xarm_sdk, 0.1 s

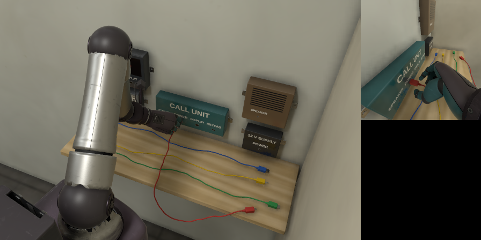R 591 125 120, 64 10 -76, 23 -97 7, 16, tips 15 25 124, 15 69 125, 6 43 74, -10 40 66, -21 39 60. Base. Camera -195 -396 990, 63 39 -67, 53 -85 1
arm.set_servo_cartesian([591.2, 125.5, 120.3, 175.0, -40.1, 16.4])
arm.set_gripper_position(137)
arm.move_thumb(15.0, 25.5, 123.9)
arm.move_index(15.4, 69.0, 125.1)
arm.move_middle(6.3, 43.1, 74.0)
arm.move_ring(-9.8, 39.9, 65.8)
arm.move_little(-21.0, 38.8, 59.8)
base.move(0.0, 0.0, 0.0)

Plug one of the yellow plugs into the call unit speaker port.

arm.set_servo_cartesian([557.6, 159.8, 127.7, 176.2, -40.4, 30.6])
arm.set_gripper_position(136)
arm.move_thumb(15.2, 25.6, 123.9)
arm.move_index(15.4, 68.7, 124.8)
arm.move_middle(6.2, 43.2, 74.2)
arm.move_ring(-9.9, 39.9, 65.6)
arm.move_little(-20.8, 38.7, 59.9)
